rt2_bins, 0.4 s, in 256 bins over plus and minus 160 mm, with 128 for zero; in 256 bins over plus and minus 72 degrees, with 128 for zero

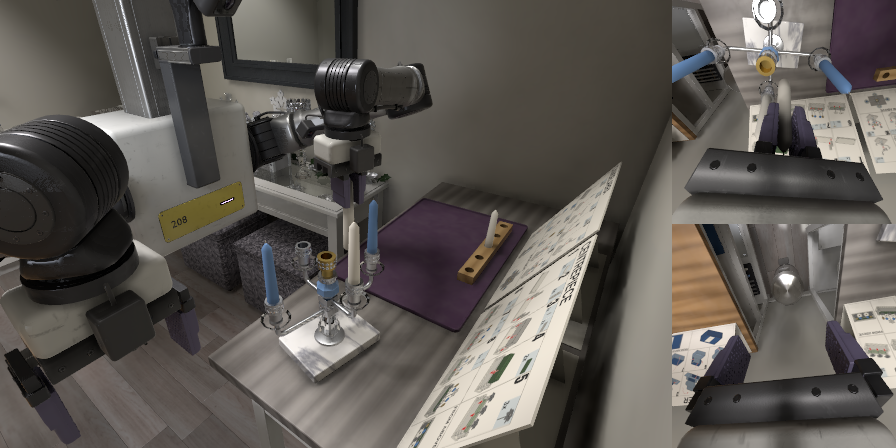R 500 -340 332, 0 0 -100, 0 100 0, 94. L 441 55 333, 0 0 -100, 32 95 0, 16. Base. Camera 779 -399 593, -55 68 -48, 79 62 -2

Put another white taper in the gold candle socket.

0 128 128 128 128 128 128 0 109 109 129 128 128 127 224 128 128 128
